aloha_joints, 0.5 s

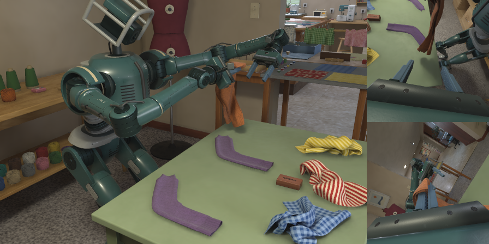R joints 84 20 -72 97 -85 17 42, 485 157 1079, 22 98 0, 63 -14 -77, 3. L joints 101 50 -80 52 -47 114 -86, 503 324 1014, -20 -68 -70, -96 27 1, 70. Torso joints 245. Base. Camera 1035 -1054 1362, -51 78 -35, 84 54 -2
[1.766, 0.873, -1.396, 0.908, -0.827, 1.981, -1.494, 0.64, 1.469, 0.354, -1.254, 1.688, -1.485, 0.296, 0.727, 0.03, 0.245, 0.000, 0.000, 0.000]

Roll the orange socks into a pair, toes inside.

[1.766, 0.873, -1.396, 0.908, -0.827, 1.981, -1.494, 0.64, 1.471, 0.351, -1.280, 1.678, -1.424, 0.264, 1.047, 0.00, 0.245, 0.000, 0.000, 0.000]
